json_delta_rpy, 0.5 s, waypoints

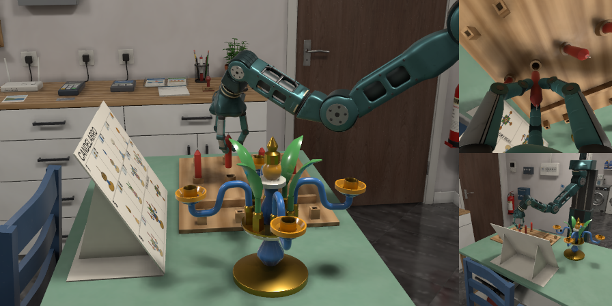R 583 -279 118, 0 0 -100, -52 85 0, 12, tips 0 -13 152, 13 7 152, -13 8 152. Base. Camera 675 1095 571, -7 -94 -32, -100 7 -1

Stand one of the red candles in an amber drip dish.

{"arm": {"position": {"x": 41.8, "y": 81.9, "z": 74.2}, "rotation": {"roll": -0.8, "pitch": 1.1, "yaw": 7.6}, "grip": 0.11, "thumb": {"thumb_x": 0.0, "thumb_y": 22.5, "thumb_z": -13.5}, "index": {"index_x": -29.0, "index_y": -16.0, "index_z": -22.0}, "middle": {"middle_x": 30.5, "middle_y": -17.5, "middle_z": -23.5}}}
